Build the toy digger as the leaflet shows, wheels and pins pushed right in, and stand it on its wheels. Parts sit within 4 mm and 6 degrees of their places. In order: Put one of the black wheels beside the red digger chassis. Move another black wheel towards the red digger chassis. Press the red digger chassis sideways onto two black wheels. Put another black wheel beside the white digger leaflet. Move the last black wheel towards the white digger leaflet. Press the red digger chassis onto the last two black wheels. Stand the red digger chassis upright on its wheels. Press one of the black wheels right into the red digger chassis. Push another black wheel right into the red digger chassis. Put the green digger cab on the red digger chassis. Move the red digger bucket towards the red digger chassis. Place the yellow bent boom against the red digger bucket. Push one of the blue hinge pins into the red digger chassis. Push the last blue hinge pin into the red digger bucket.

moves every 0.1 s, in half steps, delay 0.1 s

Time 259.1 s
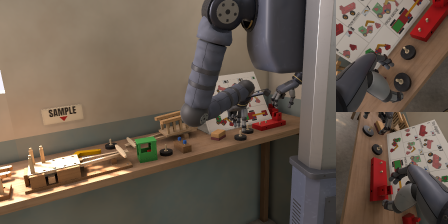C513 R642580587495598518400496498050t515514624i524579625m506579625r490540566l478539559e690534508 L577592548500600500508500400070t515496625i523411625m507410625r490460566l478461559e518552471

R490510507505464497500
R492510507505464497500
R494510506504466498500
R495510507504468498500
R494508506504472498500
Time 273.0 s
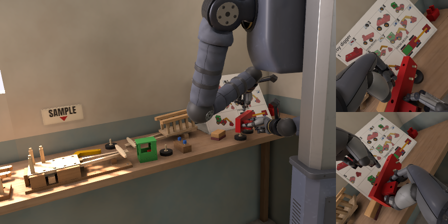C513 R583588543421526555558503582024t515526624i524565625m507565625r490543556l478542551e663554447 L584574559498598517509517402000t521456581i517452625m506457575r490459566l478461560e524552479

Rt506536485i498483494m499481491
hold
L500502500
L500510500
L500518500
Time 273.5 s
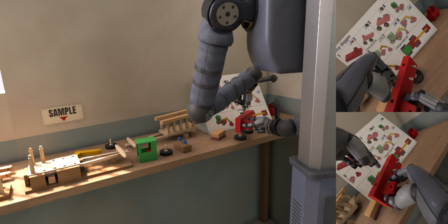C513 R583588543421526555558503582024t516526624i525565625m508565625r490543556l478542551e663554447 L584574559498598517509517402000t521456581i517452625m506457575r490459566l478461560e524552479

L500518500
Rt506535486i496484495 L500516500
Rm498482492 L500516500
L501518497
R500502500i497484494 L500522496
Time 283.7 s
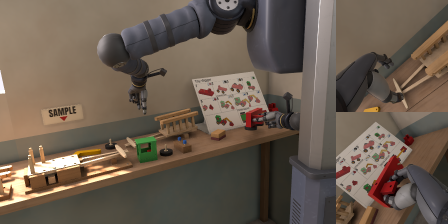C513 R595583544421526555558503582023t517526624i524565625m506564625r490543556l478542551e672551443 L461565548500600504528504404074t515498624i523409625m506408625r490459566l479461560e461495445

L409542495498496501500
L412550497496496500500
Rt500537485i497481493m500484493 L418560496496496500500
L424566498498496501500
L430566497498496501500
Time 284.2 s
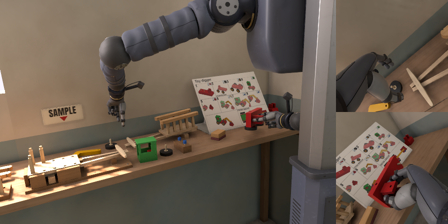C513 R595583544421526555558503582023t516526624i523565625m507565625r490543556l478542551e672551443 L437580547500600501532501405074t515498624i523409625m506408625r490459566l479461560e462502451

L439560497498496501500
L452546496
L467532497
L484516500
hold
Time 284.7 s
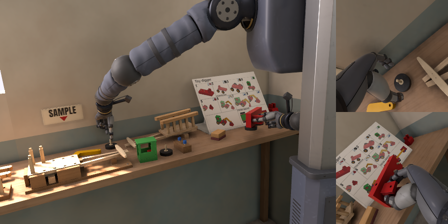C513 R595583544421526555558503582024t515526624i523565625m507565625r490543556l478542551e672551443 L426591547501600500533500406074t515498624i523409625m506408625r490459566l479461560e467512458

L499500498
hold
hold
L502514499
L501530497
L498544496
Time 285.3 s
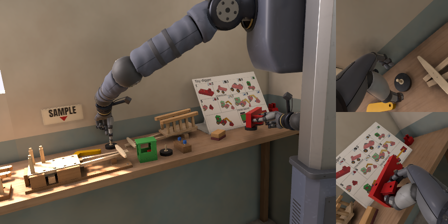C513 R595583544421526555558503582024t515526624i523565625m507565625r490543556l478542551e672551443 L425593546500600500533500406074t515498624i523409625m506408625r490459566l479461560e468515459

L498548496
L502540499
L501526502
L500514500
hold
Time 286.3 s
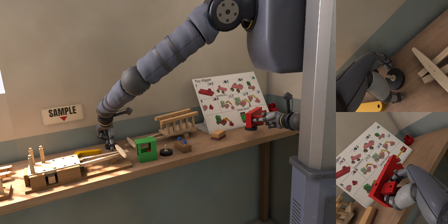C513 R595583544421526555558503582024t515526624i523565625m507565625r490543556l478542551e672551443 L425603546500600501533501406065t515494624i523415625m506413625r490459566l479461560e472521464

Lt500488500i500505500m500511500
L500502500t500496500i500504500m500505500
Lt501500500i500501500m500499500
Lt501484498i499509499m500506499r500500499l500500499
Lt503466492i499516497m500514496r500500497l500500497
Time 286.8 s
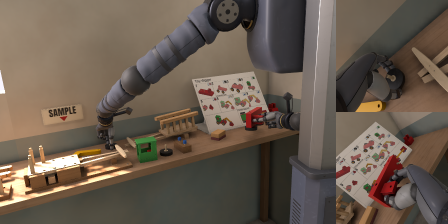C513 R595583544421526555558503582024t515526624i523565625m507565625r490543556l478542551e672551443 L425603546500600500533500406050t515487624i524422625m506422625r490459566l479461560e472520464

L500498500t504456486i498523495m500520494l501500497
Rt502536485i498482494m498483493 L503474501r500500497
L508446502499502498500i498525494m499522493r500500497l501499497
L528426505496508497500t503463489i498522495m499519494
L552420508495514496500t503470493i498518497m499516496r500500497l500500498
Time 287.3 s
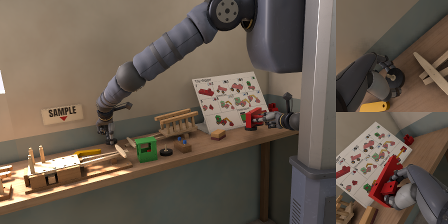C513 R595583544421526555558503582024t515526624i524565625m506565625r490543556l478542551e672551443 L428593546501600499531499405047t515485624i524423625m506423625r490459561l479460555e467514459

L563420511495518496500t502477496i498513498m500511498l500500498
L566422512494520494500t502484498i499510499m500508499r500499497l500500498
Rt502535486m499484493 L567424514494520494500t501488499i499508499m500506499l500499498
L569426515494520494500t501490499i499506499m500504499
L576434514493522492500t501488499r499499499l500499499
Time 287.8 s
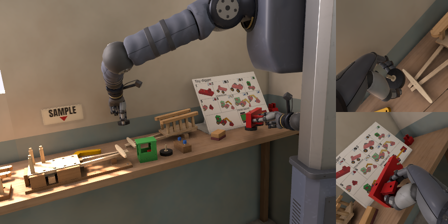C513 R595583544421526555558503582024t515526624i524565625m505565625r490543556l478542551e672551443 L446572550504600493513493401049t515487625i524423625m506423625r490459557l479459552e461499454

L583442514495524491500t501481497i499509499m500508498
L589454518496528493500t502472494i499514498m500512497
L594464518496530493500t503466492i499518497m500515496r500499499
L596472518496532493500m499516496
L598478517497532495500t503469493i498517497m499515496
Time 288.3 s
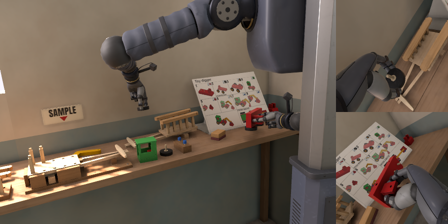C513 R595583544421526555558503582024t515526624i524565625m505565625r490543556l478542551e672551443 L471560554508599487486489402047t515486624i524423625m506423625r490457556l478459551e461499458

L598482517499532494500t502472494i498515497m499513496
L598486517499534494500t502476496i498512498m500510498l500499499
L601490518500536496500t502479497i499511499m500508498
L601494518502536495500t502481497i499510498
L600500516502534495500t501483497i499510498m500507498
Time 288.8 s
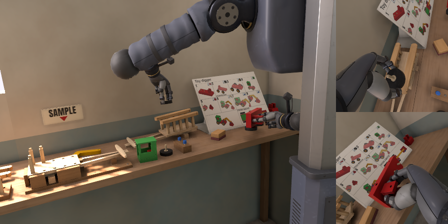C513 R595583544421526555558503582024t515526624i524565626m505565625r490543556l478542551e672551443 L499557559507599485454489412048t515486624i524423626m506423625r490457556l478458551e466510468

L597504516503534496500t501484498i499509499
L595508517505534497500t501481497i499510499m500508498
L595512517505536497500t502475495i499513498m500511497
L597516516505536497500t502474495
Rt501535485 L595520517505534497500
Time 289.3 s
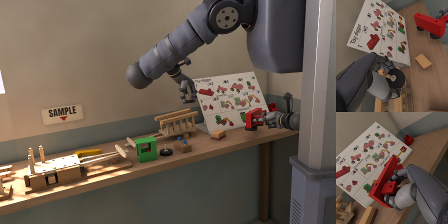C513 R595583544421526555558503582024t515526624i524565626m505565625r490543556l478542551e672551443 L525560563505599486427494432048t515486624i524423626m506423625r490457556l478458551e476520482

L593524516505534497500t502475495
L592530514506534499500t502476496m500510497
Rt502536485i497481493m501483493 L589538513509534500500
L586546512509532500500t501478496i498512498
L581556511506530499500m500509498
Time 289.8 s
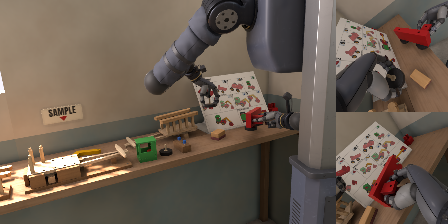C513 R595583544421526555558503582024t514526624i523565625m506565626r490543556l478542551e672551443 L550569568502600491409498458048t515486624i524423626m507423625r490457556l478458551e491528495

L574566510506528499500t501479497
L569572510509526500500t502478497
L565574510509524500500
L559570509507524501500
Rt502535486i498482493m499483493 L555564509507522501500t502477496m500510497
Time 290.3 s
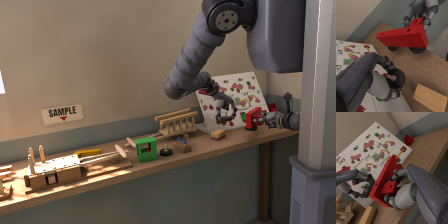C513 R595583544421526555558503582024t514526624i523565625m507565626r490543556l478542551e672551443 L569589571500600497402500483048t515486625i524423626m507423625r490457556l478458551e507534502

L544550506504516500500
L529534503504510500500
L514516501503506501500
hold
hold
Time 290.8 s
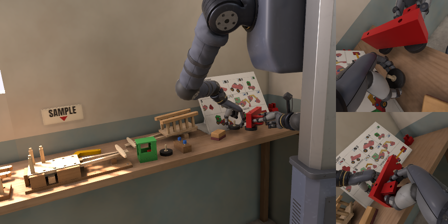C513 R595583544421526555558503582023t514526624i524565625m507565626r490543556l478542551e672551443 L576597572500600500400500492048t515486625i524423626m507423625r490457556l478458551e515536505

hold
L500508500
L501516502
L501520502
L501522502
L500518500
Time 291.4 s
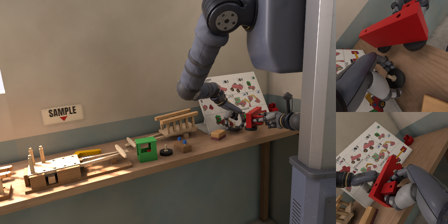C513 R595583544421526555558503582023t514526624i524565625m507565626r490543556l478542551e672551443 L576601572500600500400500492048t515486625i524423626m507423625r490457556l478458551e517536505

L500512500
hold
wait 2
Lt501482497i499509498m500508498
Lt500494500i500503500m500503500
Lt500501500i500499500m500499500
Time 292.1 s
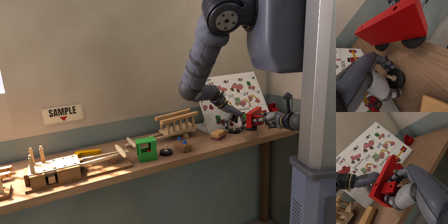C513 R595583544421526555558503582023t514526624i524565625m507565626r490543556l478542551e672551443 L576603572500600500400500492051t515488625i524422626m507422625r490457556l478458551e518537505

Lt500502500i500498500m500498500
Lt500503500i500497500m500497500
Lt500504500i500496500m500496500
Lt500510500i500486500m500486500r500500503l500502503
Rt503535486 Lt500508500i500484500m500484500r500501504l500501503
Lt500504500i499487499m500486500r500502507l501502506
Li500498500m500491500r500501504l501501503
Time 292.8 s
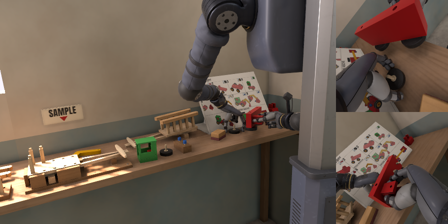C513 R595583544421526555558503582024t515526624i524565625m507565626r490543556l478542551e672551443 L576603572500600500400500492075t515498625i524406626m507408625r490458559l478459553e518537505

L502496499i500503500r500499503
L499474498i500504500m499498500r500500502l500500502
L494448497500502500500m500504500r500500502
L473438483502510504500i500501500m500506500
L452442467504520507500m500505500r500501501l500500502
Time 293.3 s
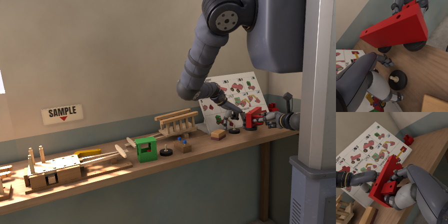C513 R595583544421526555558503582024t515526624i524565625m507565626r490543556l478542551e672551443 L575595572500600500400500493076t515498625i523408625m506405625r490459564l478460558e512535504

L432458455504528512500r500501501
L425474450504532512500r500501501
L424484448501534511500
L424488448500534509500
Rt504535486 L425492450499534507500e444474476
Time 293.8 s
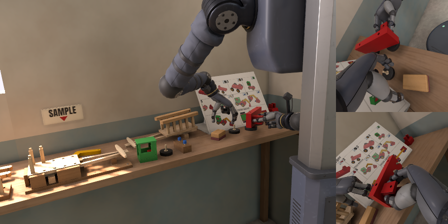C513 R595583544421526555558503582024t515526624i524565625m507565626r490543556l478542551e672551443 L556586559490599506403489521074t515498625i524409625m506408625r490460566l478460560e495530497

L422494449499536507500
L422496449499536507500
L422498449498534505500
L423498451496534502500
L423500451496534502500
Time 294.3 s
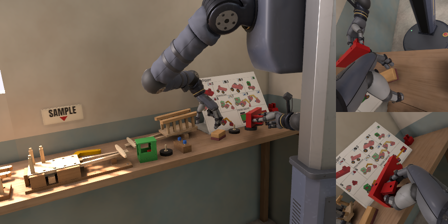C513 R595583544421526555558503582024t516526624i524565625m507565626r490543556l478542551e672551443 L534585545487599510416484552074t515498625i524409625m506408625r490460566l478460560e481523489

L422500449494534501500
L422502449493534499500
L423504451495534498500
L423506451492534498500
L421508452491534496500
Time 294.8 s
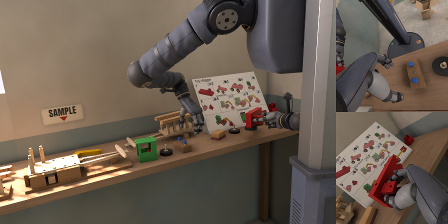C513 R595583544421526555558503582024t516526624i524565625m507565626r490543556l478542551e672551443 L513586531491599509437488577074t515498625i524409625m506408625r490460566l478460560e472515480

L422512453490534494500
L428516455490532494500
L435518460492528493500
L449516469493520495500
L465510478495514498500
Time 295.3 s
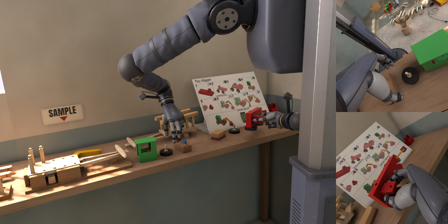C513 R595583544421526555558503582024t516526624i524565625m507565626r490543556l478542551e672551443 L493590519499600502462498592074t515498625i524409625m506408625r490460566l478460560e468510474

L483504489497508499500
hold
hold
hold
L502516499
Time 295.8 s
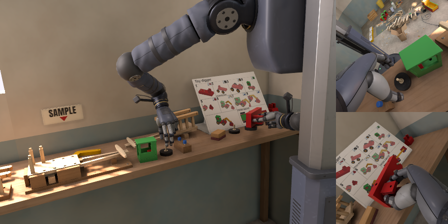C513 R595583544421526555558503582024t516526624i524565625m507565626r490543556l478542551e672551443 L490590517500600500466500594074t515498625i524409625m506408625r490460566l478460560e467510474

L501532497
L499544498
L499546498
L502540499
L500528500
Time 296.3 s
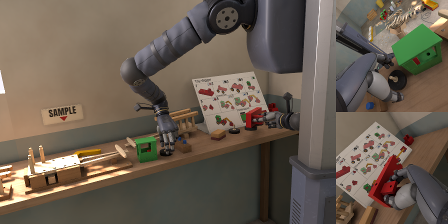C513 R595583544421526555558503582024t516526624i524565625m507565626r490543556l478542551e672551443 L490601516500600500466500594074t515498625i524409625m506408625r490460566l478460560e471515475

Rt502536485 L500514500
hold
hold
hold
Lt500493500i500509500m500509501
Lt500490500i500512500m500512501
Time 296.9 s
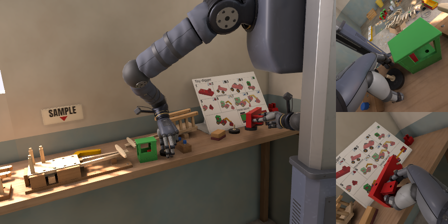C513 R595583544421526555558503582024t515526624i524565625m507565626r490543556l478542551e672551443 L490603516500600500466500594071t515496625i524411625m506409625r490460566l478460560e471516476

Lt500490500i500512500m500512500
Lt500490500i500505500m500510500
Lt500497500i500504500
Lt500502500i500501500m501500500
Lt501485498i499509499m500507498r500500499l501500499
Lt502467493i499516497m500515496r500500497l501500497
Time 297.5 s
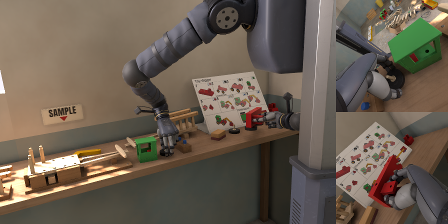C513 R595583544421526555558503582024t515526624i524565625m507565626r490543556l478542551e672551443 L490603516500600500466500594050t515488625i523423625m506422625r490460566l478460559e471516476

Lt504455486i498522495m499520493
Lt504458487i498521495r500500497l501500497
R515496494 L502486499i498523494m499521493r500500497
R540492485500502500500 L505460502t503465490i498520496m500519495l500500498
R564484475 L519440515503494501500t503472494i498516497m500515497r500500497l500500498
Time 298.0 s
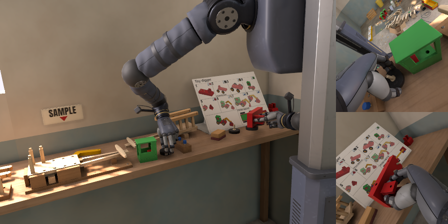C513 R599582543421526555558503581024t515526624i524565625m507565626r490543556l478542551e675549441 L490599517500600500466500594047t515486624i524424625m506423625r490460561l479460555e470514475

R578474464502502499500e572460470 L547434532504488500500t502480496i498512498m500511498l500500498
R581464461e577452470 L565440544504482500500t502485498i499509499m500508498r500499497l500499498
R571458464e573448472 L574450553503480501500t501489499i499507499m500506499l500499498
R556462470501498502500e561454478 L577464554503480501500t501491499i499506499m500505499l500499498
R538468477e546462484 L581476554504480500500t500488499r499499499l500499499
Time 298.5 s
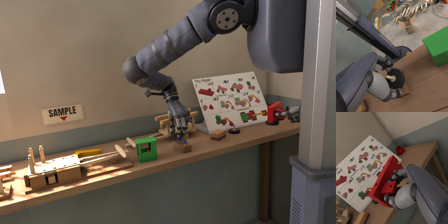C513 R619573533421526556558503581024t515526624i524565625m507565626r490543556l478542551e694537433 L507584529499600503452496587049t515488624i524424625m506423625r490459557l478459552e472515481

R519478485 L585486552504478500500t501481498i499509499m500508498r499498499
R506490494 L587492551503478501500t502472495i499514498m500512497
R502498499 L590496549502480499500t502469493i499516497m500514496e542522548
L592498548502480499500t502471494i498515497
L592498544502480499500t502474495i498514497m500513497
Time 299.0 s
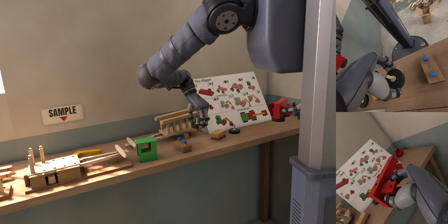C513 R621570531421526555558503581024t515526624i524565625m507565626r490543556l478542551e698534432 L532582543498600505435494576048t515486624i524424626m506423625r490458556l478458551e484522494

L593500541502482499500t502477496i498513498m500512497
R500498500 L593500538502482499500t502479497i499511498m500510498r500499499
L595502537499482498500t502482497i499510498m500509498
L594502535499482498500t501484498i499509498m500508498
L596504534501482497500t501485498i499508499
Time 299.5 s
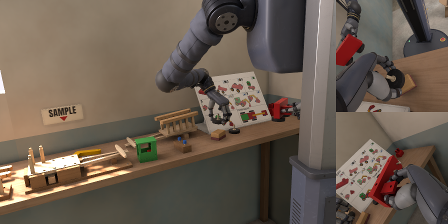C513 R621570531421526555558503581024t515526624i524565625m507565626r490543556l478542551e698534432 L558582554497600504423495563048t515487624i524424625m506423626r490457556l478458551e500528505

L598508529499482498500t501482498i499509499
L597512525499484498500t502479497i498511499m500510498
L596520523498484496500t502478497i498511498
L593532520498484496500t501479497
L586540517499486498500t501481497i499510498m500509497
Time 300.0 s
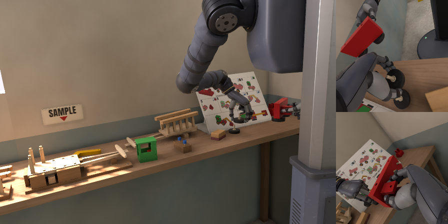C513 R621570531421526556558503581024t515526624i524565625m507565626r490543556l478542551e698534432 L585588561499600502414498550048t515487624i524424626m506424626r490457556l478458551e520531513

L577542513499488498500t501482498m500508498
L564538509499490498500i499509499
L547530507499492498500i499509498
L527518504t502479497i499510498m500509498
L510506501
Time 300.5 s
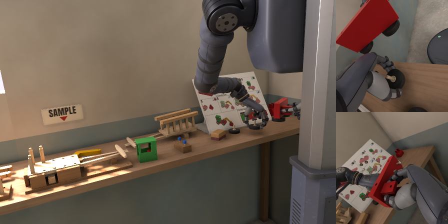C513 R621570531421526555558503581024t515526624i524565625m507565626r490543556l478542551e698534432 L600597563500600500410500543048t515488625i524425625m506424625r490457556l478458551e535532515

Lt502478496
L500500500i498511498m500510497
hold
hold
L500506500
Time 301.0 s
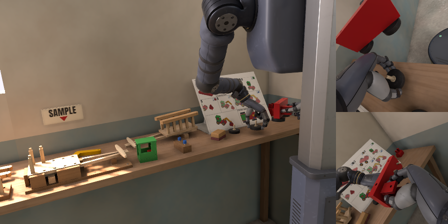C513 R621570531421526555558503581024t515526624i524565625m507565626r490543556l478542551e698534432 L601597563500600500410500543048t516487624i524424625m506424625r490457556l478458551e536532515

L500514500
L502520499
L503524501
L500520500
L500512500
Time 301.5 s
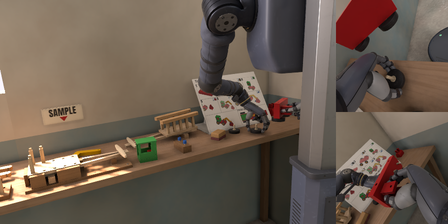C513 R621570531421526555558503581024t515526624i524565625m507565626r490543556l478542551e698534432 L601602563500600500410500543048t516487624i524424625m506424625r490457556l478458551e539532515

hold
L500500500
Lt501476496i499511498
hold
Lt501482498i499509499m500508499
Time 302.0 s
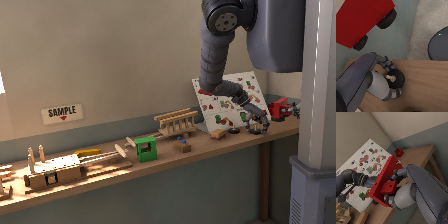C513 R621570531421526555558503581024t515526624i524565625m507565626r490543556l478542551e698534432 L601603563500600500410500543048t515487624i524425625m506424625r490457556l478458551e539532515

Lt500494500i500503500m500503500
Lt500501500i500499500m500499500
Lt500502500i500498500m500498500
Lt500503500i499497500m500497500
Lt500504500i499496500m500496500
Lt500508500i500486500m500487500r500502504l500501502
Lt500505499i500485499m500486499r500501503l501502505
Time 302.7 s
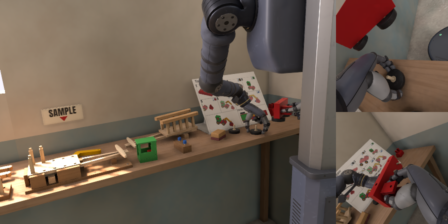C513 R621570531421526555558503581024t515526624i524565625m507565626r490543556l478542551e698534432 L601603563500600500410500543058t515493625i523420626m506420625r490457556l478458551e539532515

Lt500502500i500488499m500488499r500502506l500501504
Li500499500m500495500r500500504
L500496500i500503500m500502500r500500504l500500502
L500472500i500504500m500504500r500500502
L498446501500496500500m500504500r500500502l500500502
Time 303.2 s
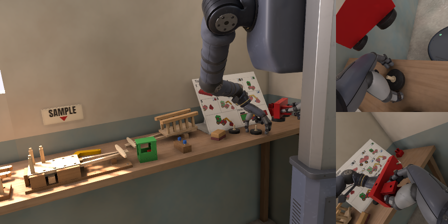C513 R621570531421526555558503581024t515526624i524565625m507565626r490543556l478542551e698534432 L601602563500600500410500543072t515496624i523409625m506408625r490459563l478460557e538532515

L494436501499486498500r500500502e453498498
L492442502501476497500l501500501
L490456503503468496500r500501501
L489470501500464496500r500501501
L489476501500464496500l500501501
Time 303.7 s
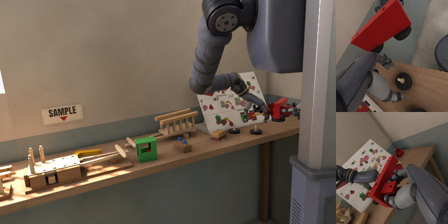C513 R621570531421526555558503581024t515526624i524565625m507565626r490543556l478542551e698534432 L599587564502600502403502524070t515496625i523410625m506411625r490459566l479460558e525534511

L490476503503464496500
L490476503503464496500
L490476503502466495500
L489476501502466495500
L489474501503464496500
